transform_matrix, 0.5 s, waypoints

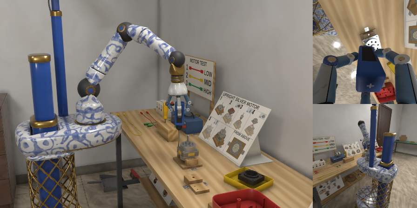R 416 -299 239, 4 -2 -100, 62 -78 4, 41, tips 0 -23 145, 31 16 146, -22 17 144. Base. Camera -202 -1609 656, 35 90 -25, 93 -36 0
matrix: 0.782 0.622 0.042 0.416 0.623 -0.782 -0.018 -0.299 0.022 0.040 -0.999 0.239; gripper: 0.041; thumb: 0.000 -0.023 0.145; index: 0.031 0.016 0.146; middle: -0.022 0.017 0.144
base: 0.000 0.000 0.000

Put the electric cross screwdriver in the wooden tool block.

matrix: 0.783 0.621 0.037 0.415 0.622 -0.783 -0.017 -0.298 0.019 0.036 -0.999 0.235; gripper: 0.027; thumb: 0.002 -0.014 0.141; index: -0.002 0.005 0.131; middle: -0.002 0.010 0.136
